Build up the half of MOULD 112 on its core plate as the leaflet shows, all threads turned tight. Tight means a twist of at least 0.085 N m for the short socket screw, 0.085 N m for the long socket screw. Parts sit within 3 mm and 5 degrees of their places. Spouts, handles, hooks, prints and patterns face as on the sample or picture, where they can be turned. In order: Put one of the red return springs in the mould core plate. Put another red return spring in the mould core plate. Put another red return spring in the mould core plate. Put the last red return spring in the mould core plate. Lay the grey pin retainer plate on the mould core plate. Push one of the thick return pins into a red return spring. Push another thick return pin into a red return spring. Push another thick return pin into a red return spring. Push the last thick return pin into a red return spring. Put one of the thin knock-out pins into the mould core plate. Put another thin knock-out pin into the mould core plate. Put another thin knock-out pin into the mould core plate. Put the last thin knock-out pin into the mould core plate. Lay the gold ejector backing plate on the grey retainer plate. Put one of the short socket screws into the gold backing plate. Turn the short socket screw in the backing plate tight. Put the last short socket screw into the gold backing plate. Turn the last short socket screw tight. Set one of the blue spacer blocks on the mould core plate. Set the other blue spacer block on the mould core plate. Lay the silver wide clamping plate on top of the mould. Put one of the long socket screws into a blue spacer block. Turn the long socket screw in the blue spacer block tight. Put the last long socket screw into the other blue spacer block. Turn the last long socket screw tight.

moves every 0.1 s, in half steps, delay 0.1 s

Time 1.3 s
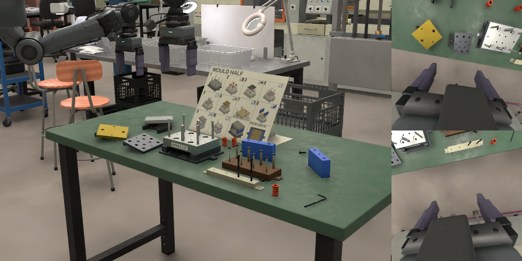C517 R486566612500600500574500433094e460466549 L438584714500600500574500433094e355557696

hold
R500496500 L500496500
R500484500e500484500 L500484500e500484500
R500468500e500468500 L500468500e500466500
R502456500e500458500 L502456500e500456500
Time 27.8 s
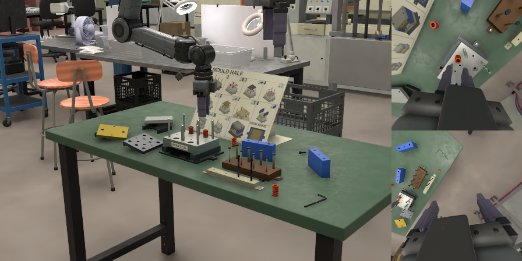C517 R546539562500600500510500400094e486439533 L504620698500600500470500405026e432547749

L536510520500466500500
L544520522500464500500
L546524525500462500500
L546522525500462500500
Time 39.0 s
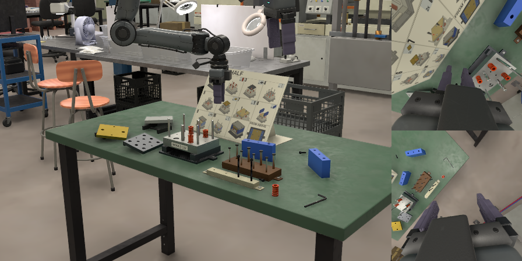C517 R553545566511599505520503402094e485449530 L519616728500600500466500406026e431548735

R540536520506488478500e485568489
R540538522504488476500e485572490
R544538522503490474500e484580496
R544540520501492474500e478586498
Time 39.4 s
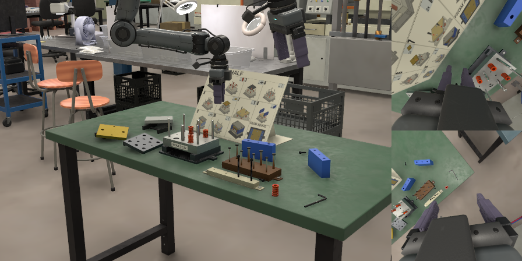C517 R561554570526596511530503405094e482464527 L519616728500600500466500406026e431548735

R542542520499494474500e478588504
R537542516496496476500e477592512
R535542511494500475500e472594517
R529544509492504479500e470594523
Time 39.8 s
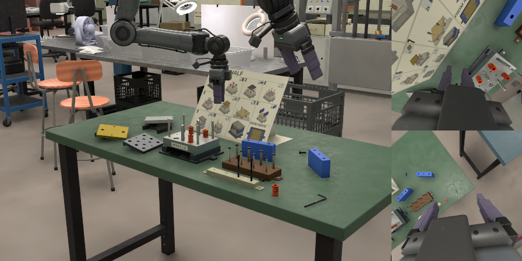C517 R570563574543589512535496406094e478484529 L519616728500600500466500406026e431548735

R522546504490506483500e469596533
R518546500487510485500e466594539
R510548497487514489500e463592547
R505546492489518493500e465592555
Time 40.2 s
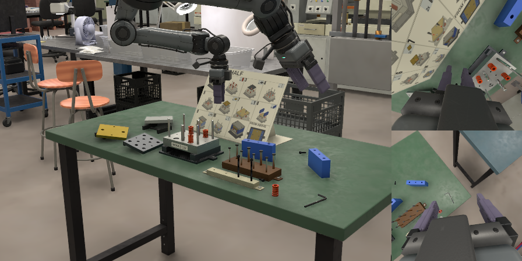C517 R576573575556583504529484406094e471505535 L519616728500600500466500406026e431548735

R501546490488520497500e466586561
R495548491490522501500e469580567
R487548493491524507500e473574574
R476552496493526511500e476570578
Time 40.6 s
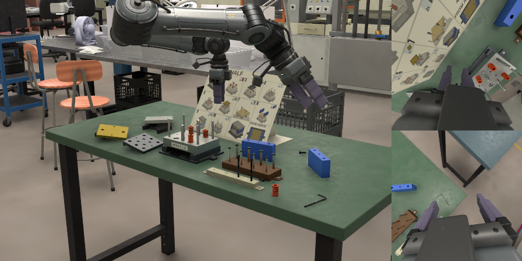C517 R576583573557581488515476404094e464524549 L519616728500600500466500406026e431548735

R468554503496524516500e478562580
R459556510500522520500e480554580
R454556518502522522500e484546581
R451554527504520524500e488540581
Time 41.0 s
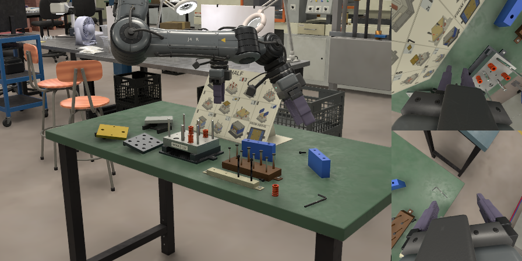C517 R569595574543587477501474403094e459539567 L519616728500600500466500406026e431548735

R453548534508520525500e494534580
R458542536512520523500e501530576
R468536537514522521500e507524573
R478526536516524518500e515518570
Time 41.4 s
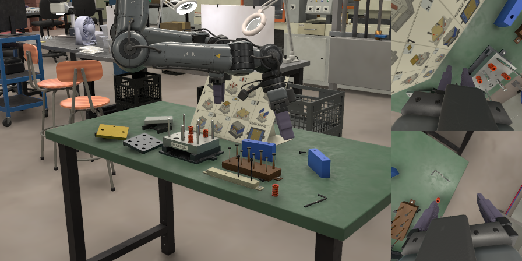C517 R558606581522595478490479403094e457547585 L519616728500600500466500406026e431548735

R486520539517524514500e518514564
R492516537517524512500e520512558
R497514536517524510500e523508552
R503510532515520508500e522506544
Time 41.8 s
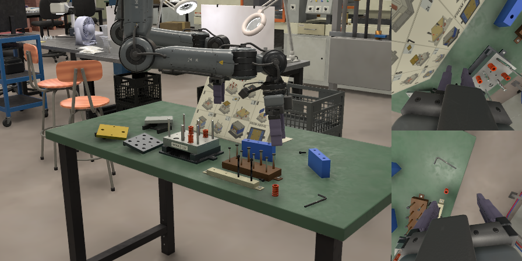C517 R555612589508599488474490404094e461550600 L519616728500600500466500406026e431548735

R501508530513516507500e518504538
R501504526509514507500
R502502520508510505500
R501502514506506503500
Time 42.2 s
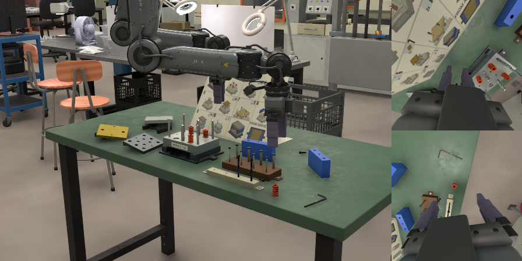C517 R555613596501600497461498408094e465551609 L519616728500600500466500406026e431548735

hold
hold
hold
hold
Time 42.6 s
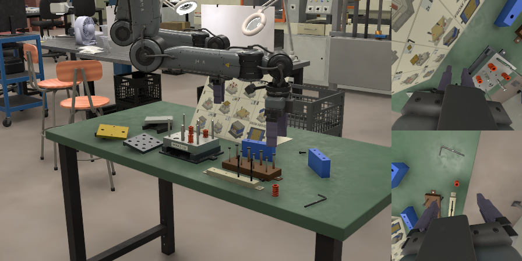C517 R555614598500600500459500409094e466551611 L519616728500600500466500406026e431548735

R500514500500500500460
R500530500500500500460
R500556500500500500460
R502580500500500500460
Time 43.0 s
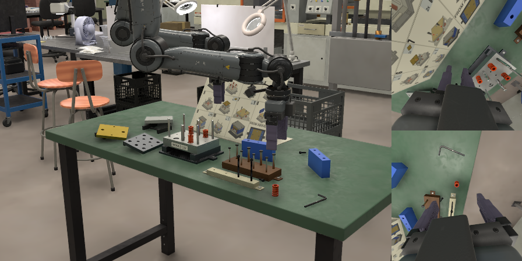C517 R555617598500600500459500409091e466551610 L519616728500600500466500406026e431548735

R500590500500500500461
R500586500
R500564500
R500538500
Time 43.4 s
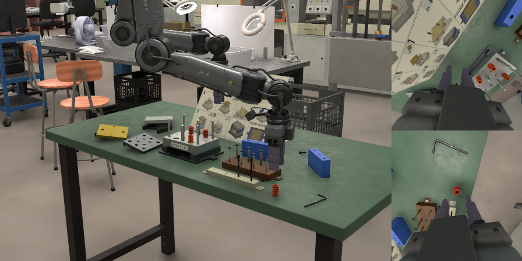C517 R555636598499600500459500409038e471551608 L519616728500600500466500406026e431548735

R500518500
hold
hold
hold
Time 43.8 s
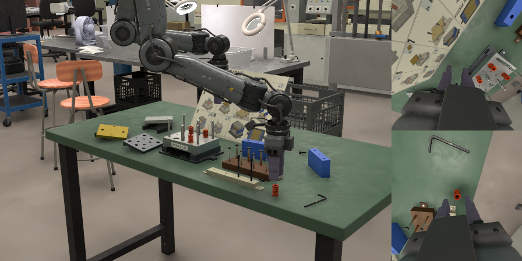C517 R555641598500600500459500409038e473551608 L519616728500600500466500406026e431548735

hold
R500510500500500498492
R500524500
R498534498
R500536498
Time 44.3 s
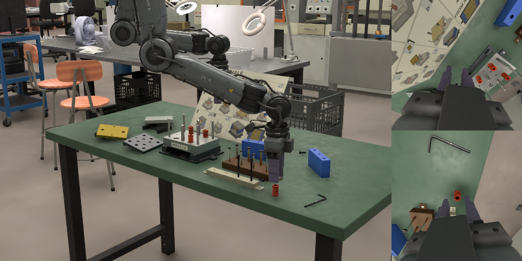C517 R555644598500600500459500409038e473551608 L519616728500600500466500406026e431548735

R500534498
R500526500
R500514500
hold
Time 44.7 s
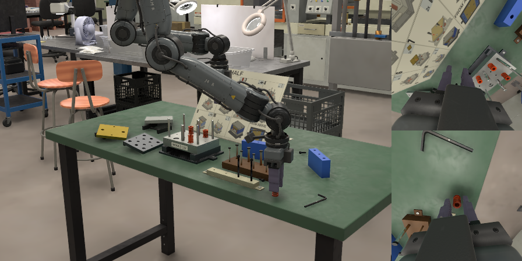C517 R555651597501600500459500409030e477550607 L519616728500600500466500406026e431548735

hold
R500500500500500500480
hold
hold
hold
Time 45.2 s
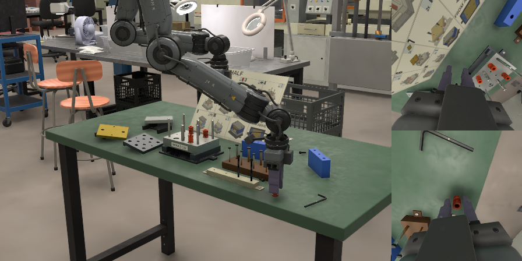C517 R555651597501600500459500409030e478550607 L519616728500600500466500406026e431548735

hold
hold
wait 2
R500486500
R500466500
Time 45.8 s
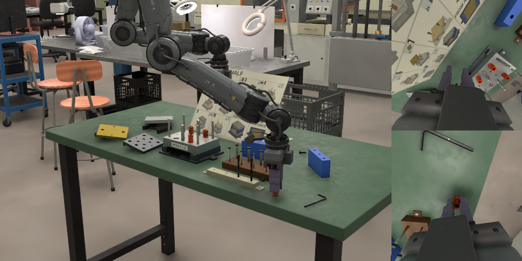C517 R555651597501600500459500409018e478550607 L519616728500600500466500406026e431548735

R495438506
R491414511498498498500
R482404524
R470406537498498498500
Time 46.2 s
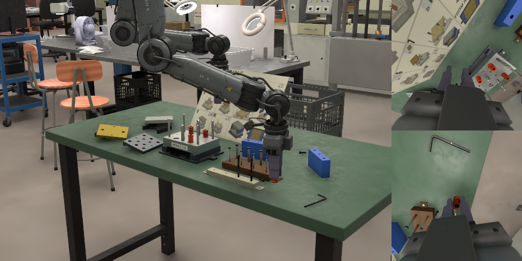C517 R555638599502600499459500409018e469551608 L519616728500600500466500406026e431548735

R457418554
R445432567500498498500
R438450576500498496500
R436466582
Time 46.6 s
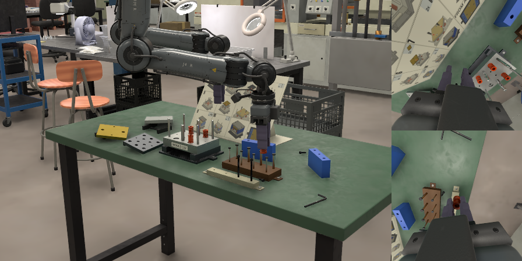C517 R546620610504600499461500408018e454550609 L519616728500600500466500406026e431548735

R433478586498498498500
R433484586
R431486586500498498500
R431486590
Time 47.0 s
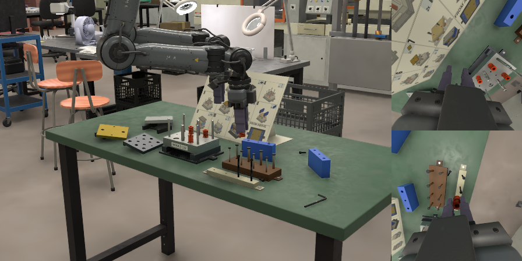C517 R531614628506600497462500408018e444547598 L519616728500600500466500406026e431548735

R429486588500500498500
R431486586500498498500
R433486586500498498500
R433486588
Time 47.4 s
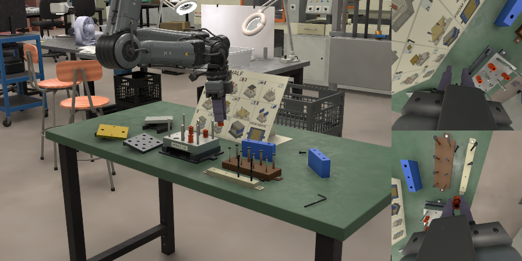C517 R515610647508600497462500407018e450545584 L519616728500600500466500406026e431548735

R431486588500498498500
R431486588
R433488586498498498500
R433492588
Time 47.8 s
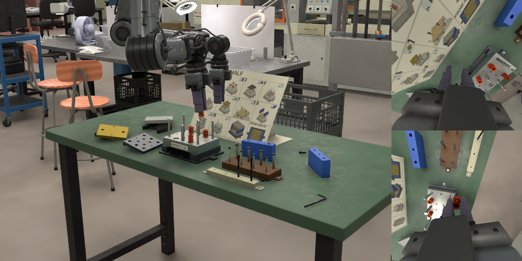C517 R500607666510599497463501407018e469546583 L519616728500600500466500406026e431548735

R435508586498498498500
R438528582498498498500 L500500500
R447554571500498496500
R458576556500498496500
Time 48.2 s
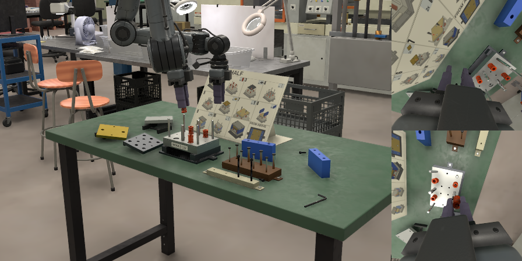C517 R485610685512599495465499407018e479549599 L519616728500600500466500406026e431548735

R472588536
R486586519500498498500
R495566506
R500542502
